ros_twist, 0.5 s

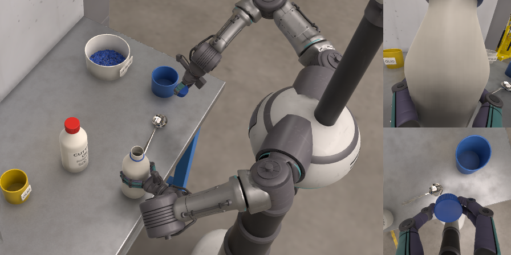R 363 -129 141, 31 1 -95, -22 -97 -8, 28, tips 0 -19 95, 8 19 96, -8 21 96. L 361 143 97, 97 -25 -7, -25 -97 0, 55, tips 0 32 95, 8 -34 96, -8 -34 97. Camera 32 814 1335, 17 -57 -81, -89 -44 13

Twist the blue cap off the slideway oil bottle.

right_twist: {linear: {x: 0.126, y: -0.134, z: -0.067}, angular: {x: -0.15, y: -0.17, z: 0.24}}
right_gripper: {position: 0.014}
right_thumb: {thumb_x: 0.000, thumb_y: 0.000, thumb_z: 0.000}
right_index: {index_x: 0.000, index_y: 0.000, index_z: 0.000}
right_middle: {middle_x: 0.000, middle_y: 0.000, middle_z: 0.000}
left_twist: {linear: {x: 0.001, y: -0.001, z: -0.008}, angular: {x: 0.00, y: 0.00, z: 0.00}}
left_gripper: {position: 0.043}
left_thumb: {thumb_x: 0.000, thumb_y: 0.082, thumb_z: 0.032}
left_index: {index_x: 0.000, index_y: -0.075, index_z: 0.023}
left_middle: {middle_x: 0.000, middle_y: -0.074, middle_z: 0.022}
